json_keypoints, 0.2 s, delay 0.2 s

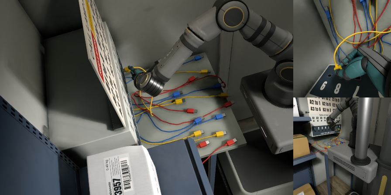R 556 -240 986, 40 -92 -4, -4 3 -100, 2, tips 13 30 104, 13 51 105, 5 38 52. Base. Camera 509 484 1883, 2 -55 -84, -96 23 -17
{"arm": {"points": [507.8, -130.5, 991.0, 556.1, -240.7, 996.9, 555.3, -240.1, 974.9], "thumb": [13.3, 30.0, 104.4], "index": [12.9, 51.3, 105.3], "middle": [5.2, 37.9, 52.3]}, "base": [0.0, 0.0, 0.000]}

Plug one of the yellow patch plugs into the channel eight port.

{"arm": {"points": [512.3, -130.6, 991.5, 560.8, -240.7, 996.5, 560.0, -240.1, 976.4], "thumb": [13.8, 42.8, 99.9], "index": [14.9, 38.6, 100.3], "middle": [5.2, 37.5, 53.0]}, "base": [0.1, -0.1, 0.000]}
